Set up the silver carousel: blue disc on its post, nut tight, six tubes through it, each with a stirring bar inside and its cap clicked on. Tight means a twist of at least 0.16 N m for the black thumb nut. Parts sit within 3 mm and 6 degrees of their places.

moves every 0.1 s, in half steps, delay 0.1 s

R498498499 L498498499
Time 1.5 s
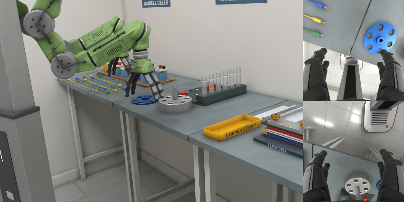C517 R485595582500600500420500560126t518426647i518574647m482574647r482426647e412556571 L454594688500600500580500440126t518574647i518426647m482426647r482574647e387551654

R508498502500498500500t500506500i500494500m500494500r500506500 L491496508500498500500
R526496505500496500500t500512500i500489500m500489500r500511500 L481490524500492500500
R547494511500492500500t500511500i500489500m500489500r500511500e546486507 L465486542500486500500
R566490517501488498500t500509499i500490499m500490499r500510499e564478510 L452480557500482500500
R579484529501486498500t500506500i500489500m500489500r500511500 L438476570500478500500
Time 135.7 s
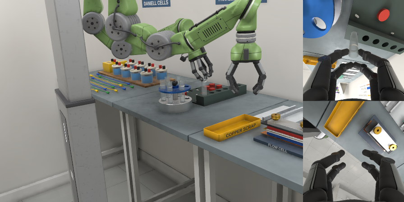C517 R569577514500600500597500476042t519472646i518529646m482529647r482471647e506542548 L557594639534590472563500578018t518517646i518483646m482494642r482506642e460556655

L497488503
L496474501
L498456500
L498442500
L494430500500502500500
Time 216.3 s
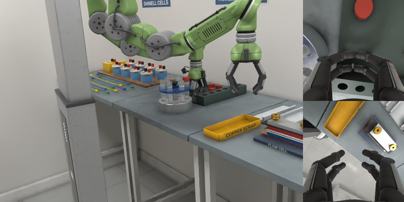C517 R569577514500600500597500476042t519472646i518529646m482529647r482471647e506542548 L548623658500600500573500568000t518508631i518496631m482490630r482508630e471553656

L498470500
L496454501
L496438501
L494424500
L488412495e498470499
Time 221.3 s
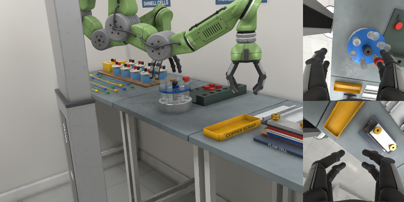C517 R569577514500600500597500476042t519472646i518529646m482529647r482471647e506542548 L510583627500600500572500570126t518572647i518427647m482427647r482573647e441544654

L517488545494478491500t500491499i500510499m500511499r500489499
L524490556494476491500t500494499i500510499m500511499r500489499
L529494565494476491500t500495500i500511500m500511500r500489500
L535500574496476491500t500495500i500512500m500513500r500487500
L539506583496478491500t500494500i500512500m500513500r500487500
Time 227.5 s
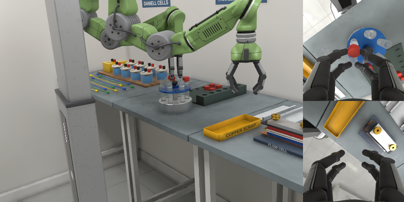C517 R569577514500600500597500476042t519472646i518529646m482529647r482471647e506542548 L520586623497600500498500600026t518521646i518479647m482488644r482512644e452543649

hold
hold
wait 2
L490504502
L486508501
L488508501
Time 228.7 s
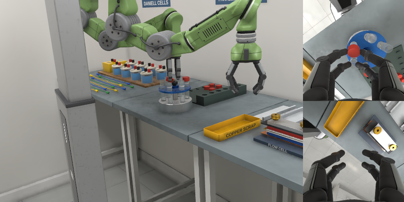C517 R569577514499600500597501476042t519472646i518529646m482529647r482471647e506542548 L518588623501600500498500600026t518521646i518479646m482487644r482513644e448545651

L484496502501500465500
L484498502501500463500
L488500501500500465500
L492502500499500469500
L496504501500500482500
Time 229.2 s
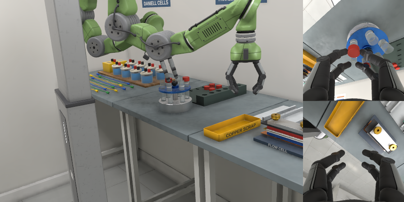C517 R569577514500600500597500476042t519472646i518529646m482529647r482471647e506542548 L516588623531595501497500600026t518521646i518479646m482487644r482513644e432553658

L498506500
L500504502
hold
hold
hold
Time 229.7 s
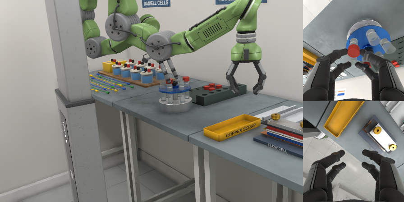C517 R569577514500600500597500476042t519472646i518529646m482529647r482471647e506542548 L516589623534594501498500600026t518521646i518479646m482487644r482513644e431553659

L496502501t500497499i500504499
L498504500t500499500i500501500
L498506500t500501500i500499500m500499500r500501500
Lt500502500i500499500m500498500r500502500
L498502500t500502500i500498500m500497500r500503500
L496502501t500503500i500497500m500496500r500504500
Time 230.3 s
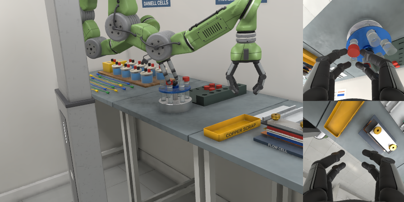C517 R569577514500600500597500476042t519472646i518529646m482529647r482471647e506542548 L516590623534594501497500600029t518523646i518477647m482487644r482514644e431554659

Lt500503500i500497500m500494501r500506501
Lt500501500m500492502r500508502
Lm500492502r500508502
Lt500501500i500499500
L498496500t500498500i500503500m500501501r500499501
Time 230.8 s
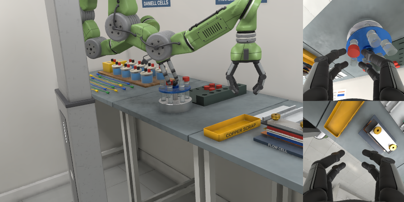C517 R569577514500600500597500476042t519472646i518529646m482529647r482471647e506542548 L516590623534594501498500600035t518526646i518474647m482477646r482523646e431554659

L498480500t500492500i500509500m500508501r500492501
L499464502t500488500i500512499m500511500r500489500
L499472502t500488500i500512500m500511500r500489500
L500492502t500496498i500509497m500505498r500495498
Lt500494497i500512496m500511496r500489496
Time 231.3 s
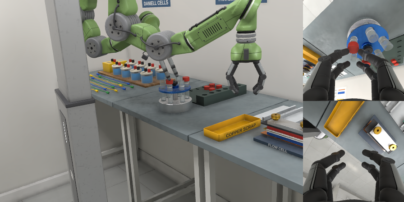C517 R569577514500600500597500476042t519472646i518529646m482529647r482471647e506542548 L516585623534594500498500600012t518514647i518486647m482487647r482513647e432552658

L499502502t500498500i500502500m500502500r500499500
Lt500498500i500502500m500502500r500498500
L496502501t500494498i500509496m500509496r500491496
L498502500t500487494i500519491m500519491r500481491
L498506500t500503502i500497502m500497502r500503502
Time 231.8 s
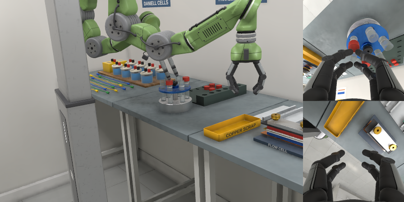C517 R569577514500600500597500476042t519472646i518529646m482529647r482471647e506542548 L516586623534594501498500600000t518508644i518495643m482494644r482506644e432553658

L498514500t500502501i500497502m500499501r500501501
L496522501t500503502i500494503m500495502r500504502
L494526501t500500501i500501500m500502499r500498499
L495530503t500494498i500509496m500511495r500489495
L497532503t501489496i500517492m500519491r500481491
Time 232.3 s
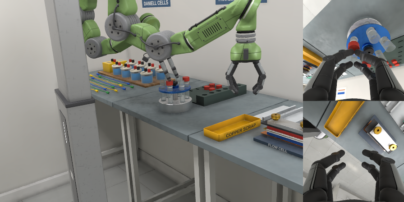C517 R569577514500600500597500476042t519472646i518529646m482529647r482471647e506542548 L517588623535594501498500600000t518509644i518494644m482493645r482507645e432553658

Lt501489496i500517492m500518491r500482491
hold
L496528501500500500500
hold
hold
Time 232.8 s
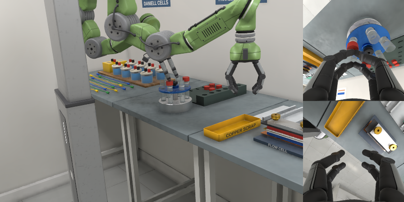C517 R569577514500600500597500476042t519472646i518529646m482529647r482471647e506542548 L517588623535594501498500600000t517507643i518496643m482495644r482505644e432553658

L496496501t501491497i500515493
L497464503t501499500i500505498m500507496r500494496
L505450503500502498500t501515502i500485502m500487501r500513501e505480497
L506456509500504498500t500525502i500472503m500473502r500527502
L514468521500506500500t500523502i500472503m500473503r500526503
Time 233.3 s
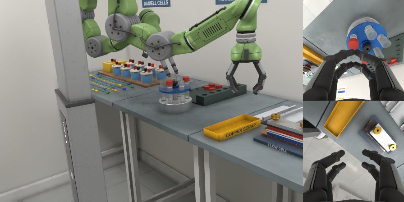C517 R569577514500600500597500476042t519472646i518529646m482529647r482471647e506542548 L517581623534594501499500600010t518516645i518490644m482489644r482511644e433550657

L528472536500506498500
L542484551500508498500
L555496563500508500500r500503500
L563506571500506500500
L566514576500506500500
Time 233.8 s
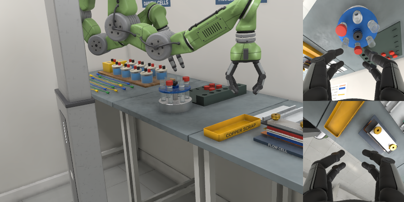C517 R569577514500600500597500476042t519472646i518529646m482529647r482471647e506542548 L528577635534594498505500600051t518534647i518467647m482466647r482533647e440549654

L567520578500508500500
L567524578501508498500
L564530577501506498500
L564534577501506498500
L564536575501506498500
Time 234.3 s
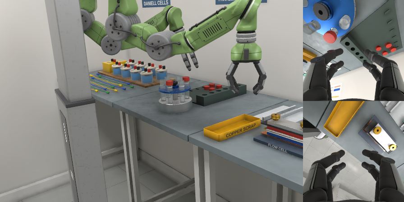C517 R569577514500600500597500476042t519472646i518529646m482529647r482471647e506542548 L546584655533594495512501599051t518534647i518467647m482466647r482534647e454550656

L564540575501506498500
L563546571500506500500
L561548569500508500500
L558552568501508498500
L555556563501506498500
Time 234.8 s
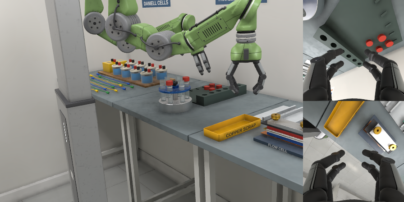C517 R569577514500600500597500476042t519472646i518529646m482529647r482471647e506542548 L563595674533594493519501598051t518534647i518467647m482466647r482534647e470549663

L547556554501506498500
L537552542501506498500
L524550529
L515546517500502498500
L506536507500502498500
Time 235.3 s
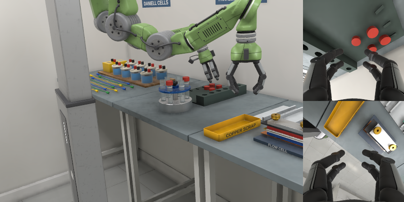C517 R569577514500600500597500476042t519472646i518529646m482529647r482471647e506542548 L574610686533594492524501597051t518534647i518467647m482466647r482534647e480547668

L500524502
L498512499
hold
hold
hold
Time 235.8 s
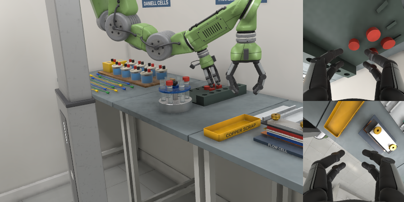C517 R569577514500600500597500476042t519472646i518529646m482529647r482471647e506542548 L575614687533594491524500597051t518534647i518467647m482466647r482534647e481549669

R498494500
hold
R496496501
hold
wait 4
L498492500
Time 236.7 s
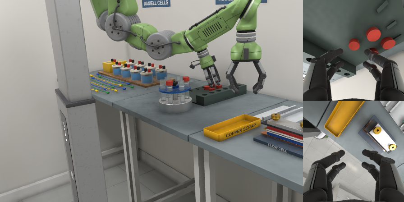C517 R569577514500600500597500476042t519472646i518529646m482529647r482471647e506542548 L575614687533594491524500597051t518534647i518467647m482466647r482534647e480549668

L498488500
hold
hold
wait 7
L496514501t500496500i500504500m500504500r500496500
L497528503t500490500i500509500m500510500r500490500
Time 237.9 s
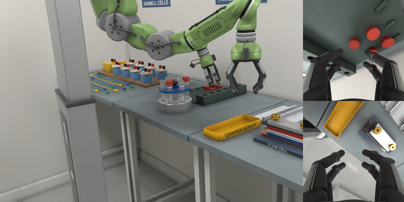C517 R569577514500600500597500476042t519472646i518529646m482529647r482471647e506542548 L575613686533594491524500597051t518534647i518467647m482466647r482534647e480549668

L497532503t500488500i500512500m500513500r500488500
L496522501502498500500t500489500i500512500m500512500r500488500
L496512499t500496499i500507498m500507498r500493498
L496504499t500499500i500501500m500502500r500498500
Lt500497499i500504499m500504499r500497499e504514501
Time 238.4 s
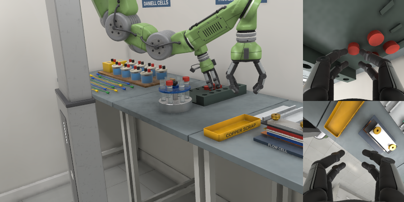C517 R569577514500600500597500476042t519472646i518529646m482529647r482471647e506542548 L575619687533594492523500597027t518522646i518479646m482481646r482519646e480553668

L496502501500498500500t500490497i500512496m500512496r500489496
Lt500484495i500521493m500520492r500480493e504514501
L499502502500496500500t500483494i500524491m500519492r500481492
Lt500487495i500520493m500508497r500491497
L498502500498498500500t500492498i500513497m500499501r500501501
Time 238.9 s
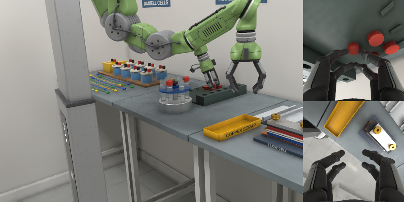C517 R569577514500600500597500476042t519472646i518529646m482529647r482471647e506542548 L575619687533594493521499598022t518518646i518480646m482495642r482506642e480553668

L498492500498498499500t500496498i500508498m500495502r500505502
L496478499498498500500t500495499
L485466489499494504500t500495499i500508498m500498501r500501501
L471456474500488510500m500500501
L455452460501486514500t500498500i500502500m500498501r500502501
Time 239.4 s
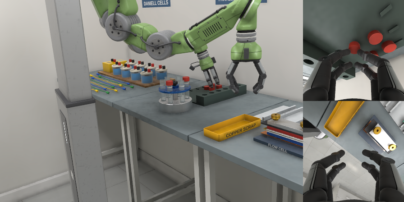C517 R569577514499600500597501476042t519472646i518529646m482529647r482471647e506542548 L573614685531595493518501598015t518516646i518485645m482490644r482510644e478553666

L446446449504484516500m500498501
L438442443502484516500t500499500i500501500m500497501r500503501
L434442440500484516500i500501500m500497501r500503501
L431442439500484516500t500501500i500499500r500503501
L434446440500484516500m500498501
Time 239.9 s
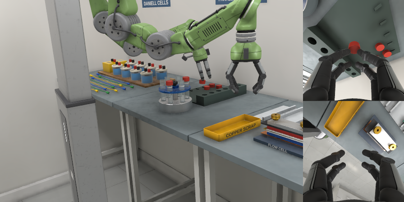C517 R569577514500600500597500476042t519472646i518529646m482529647r482471647e506542548 L558600671519598499503500600015t518516646i518485646m482488645r482513645e470555659

L450462457499488513500m500497501r500502501
L471480476498494509500t500502500i500498501m500495501r500504501
L483490488i500498501
L490494494499498502500
Le517532502
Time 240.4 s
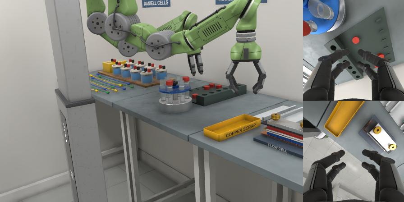C517 R569577514500600500597500476042t519472646i518529646m482529647r482471647e506542548 L548593663512599500496501600019t518518646i518483646m482483646r482517646e467554657

L498498500
Lt500502500i500498500m500498500r500502500
L497502503500500494500t500507500i500492500m500493500r500507500
L497512505501500485500t500512500i500487500m500487500r500513500
L496528507501502481500t500513500i500486500m500486500r500514500
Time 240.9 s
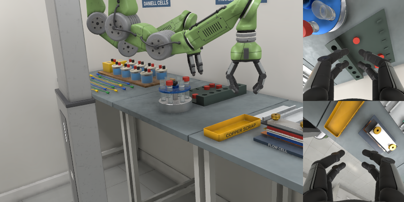C517 R569577514500600500597500476042t519472646i518529646m482529647r482471647e506542548 L548593663515599500495501600029t518523646i518478647m482478646r482522646e465556657

L496542509501502479500
L498552509501500477500
L498558509502500475500
L498556509502500477500
L498548507501502479500
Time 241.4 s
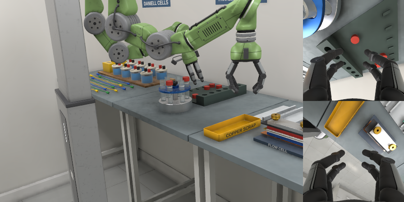C517 R569577514500600500597500476042t519472646i518529646m482529647r482471647e506542548 L549606665533594501496500600052t518534646i518466647m482466646r482534646e452562656

L497536505500502484500
L497526503500500490500
L496512501
L496506501
hold
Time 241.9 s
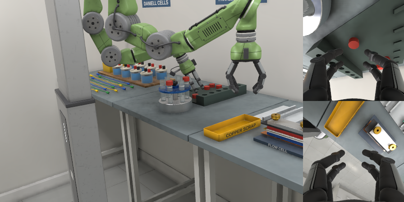C517 R569577514500600500597500476042t519472646i518529646m482529647r482471647e506542548 L549613666542591501497500600052t518534646i518466647m482466646r482534646e446564656

hold
hold
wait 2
L498514500t500495500i500506500m500505500r500495500
L500530502t500489500i500511500m500511500r500489500
L500534500t500489500i500512500m500512500r500488500
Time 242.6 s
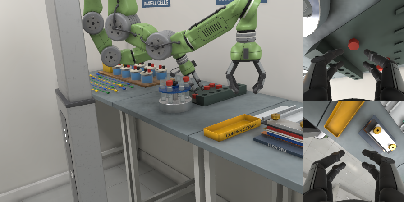C517 R569577514500600500597500476042t519472646i518529646m482529647r482471647e506542548 L549617666542591501497500600041t518529646i518471647m482470646r482530646e446564656

L498526500t500489500i500511500m500512500r500488500
L498516500501500498500t500497500i500506499m500505499r500495499
Lt500492497i500514495m500512496r500488496
L496504501500502500500t500486494i500522491m500518492r500482492
Lt500484494i500522491m500518493r500482493
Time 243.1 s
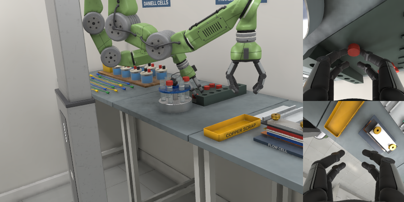C517 R569577514500600500597500476042t519472646i518529646m482529647r482471647e506542548 L550620665543590501497500600025t518521646i518479646m482489643r482511643e446565656

L498500500500502500500t500483494i500524491m500512495r500488495
L498500500500504500500m500507498r500493498
hold
L496496501500502500500
L498486500500502500500
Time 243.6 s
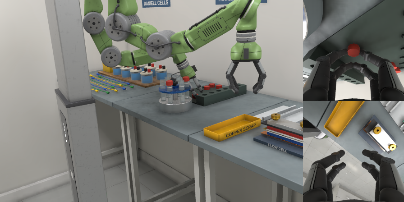C517 R569577514500600500597500476042t519472646i518529646m482529647r482471647e506542548 L549620665542591500500500600024t518520646i518480646m482494641r482506641e446565656

L498470500
L497452497500502506500
L498438490500502510500
L495422479501502514500
L489414466500502516500
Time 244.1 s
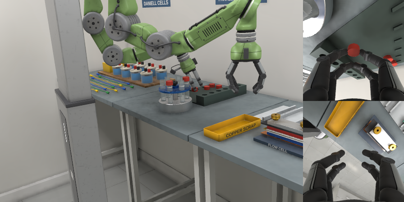C517 R569577514500600500597500476042t519472646i518529646m482529647r482471647e506542548 L549608663536593500501499600024t518520646i518480646m482494642r482506641e450563656

L482410451500502516500
L476412438500502516500
L472418429500502516500
L468424421500502516500
L464436414498504517500
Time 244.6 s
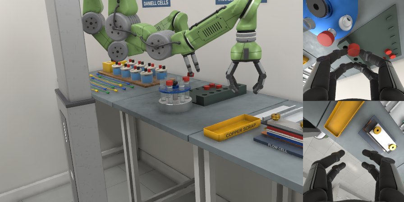C517 R569577514500600500597500476042t519472646i518529646m482529647r482471647e506542548 L542586647523597500503499600024t518520646i518480646m482494642r482506641e458556653

L463448408498504517500
L466468412500502516500e515458476
L468488419500502516500e509460477
L475514440499502515500e506474484
L483532463499502513500e504492491
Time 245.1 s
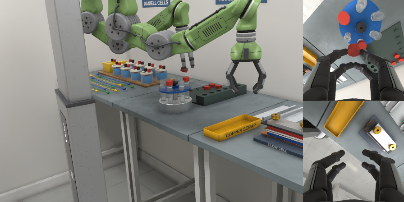C517 R569577514500600500597500476042t519472646i518529646m482529647r482471647e506542548 L534580625509600500505499600024t518520646i518480646m482494642r482506641e461548647

L489534482e501500496
L497526495
hold
L498502500500500500500
hold
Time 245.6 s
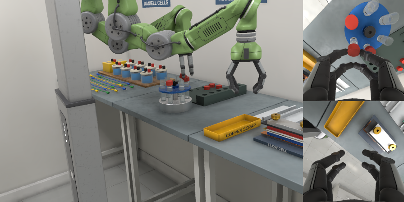C517 R569577514500600500597500476042t519472646i518529646m482529647r482471647e506542548 L533586623506600500506500600024t518520646i518480646m482494642r482506641e461548647

hold
hold
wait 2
L494506501
L490510502
L492510502
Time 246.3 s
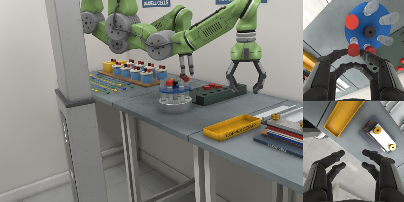C517 R569577514500600500597500476042t519472646i518529646m482529647r482471647e506542548 L533587623505600500506500600024t518520646i518480646m482494642r482506641e460549647

L494506501
L494504501
L490502502500500498500
L486500501499500486500
L484498502498500474500
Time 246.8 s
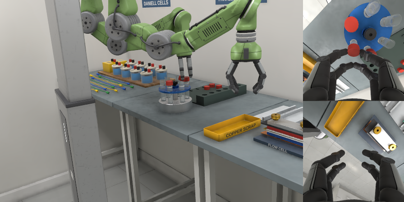C517 R569577514500600500597500476042t519472646i518529646m482529647r482471647e506542548 L532588623507600500506500600024t518520646i518480646m482494642r482506641e457551648

L484496502498500466500
L486496503499500463500
L488498501497500464500
L492502500498500467500
L496504501499500480500
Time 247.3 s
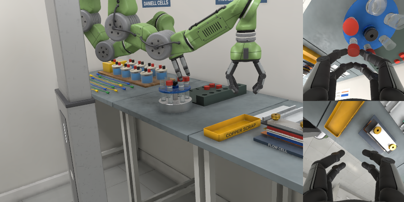C517 R569577514500600500597500476042t519472646i518529646m482529647r482471647e506542548 L530588623537593498506500600024t518520646i518480646m482494642r482506641e440559654

L499506502
hold
hold
hold
hold
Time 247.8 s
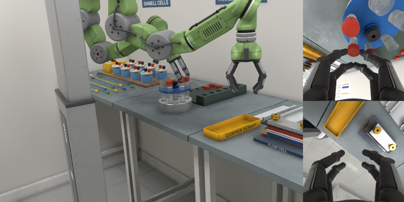C517 R569577514500600500597500476042t519472646i518529646m482529647r482471647e506542548 L530589623542591498506500600024t518520646i518480646m482494642r482506641e438559655

hold
hold
L498502500t500491497i500512496m500503498r500497498
L500506500t500501500i500501500m500501500r500499500
Li500499500m500499500r500501500
L497504503t500501500i500499500m500498500r500502500
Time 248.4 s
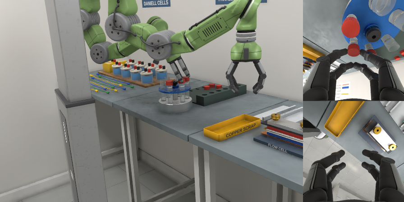C517 R569577514500600500597500476042t519472646i518529646m482529647r482471647e506542548 L530589623542591498506500600028t518522646i518478647m482493642r482507642e438559655

Lt500501500i500498500m500498500r500502500
L496502501t500502500i500498500m500497500r500503500
Lt500505500i500495500m500488503r500512503
Li500497500m500486504r500514504
Lt500501500m500487503r500513503
